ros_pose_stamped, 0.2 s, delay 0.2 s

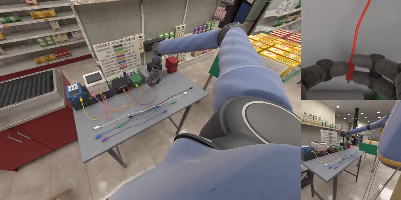R 754 -556 50, 7 3 -100, 14 99 4, 4, tips 0 -15 158, 15 11 159, -15 13 160. Base. Head -36 50. Camera 119 -55 785, 52 -38 -77, -59 -81 0
pose: {position: {x: 0.7541, y: -0.5563, z: 0.0502}, orientation: {x: 0.069, y: 0.997, z: 0.017, w: 0.034}}
gripper: {position: 0.0044}
thumb: {thumb_x: 0.0000, thumb_y: -0.0150, thumb_z: 0.1583}
index: {index_x: 0.0152, index_y: 0.0112, index_z: 0.1588}
middle: {middle_x: -0.0152, middle_y: 0.0127, middle_z: 0.1598}
base: {forward: 0.0000, left: 0.0000, turn_left: 0.000}
head: {pan: -0.630, tilt: 0.868}

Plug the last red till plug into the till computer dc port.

pose: {position: {x: 0.8000, y: -0.5591, z: 0.0393}, orientation: {x: 0.018, y: 0.999, z: 0.019, w: 0.034}}
gripper: {position: 0.0000}
thumb: {thumb_x: 0.0000, thumb_y: -0.0028, thumb_z: 0.1505}
index: {index_x: 0.0152, index_y: 0.0022, index_z: 0.1538}
middle: {middle_x: -0.0152, middle_y: 0.0013, middle_z: 0.1541}
